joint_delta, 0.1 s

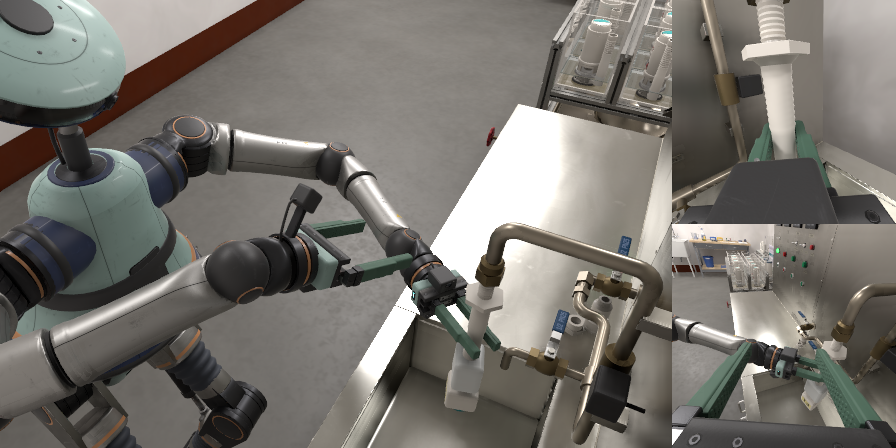R joints 117 31 -95 85 -46 34 -22, 537 50 609, 35 87 -36, 93 -38 0, 80. L joints 74 38 -76 81 11 -4 66, 695 88 445, 80 -60 -1, -60 -80 0, 25. Torso joints 302. Camera 766 -509 1150, -36 68 -65, 88 47 1

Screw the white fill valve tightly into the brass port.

R501500500500500501501500 L387431652580364229495490 T499
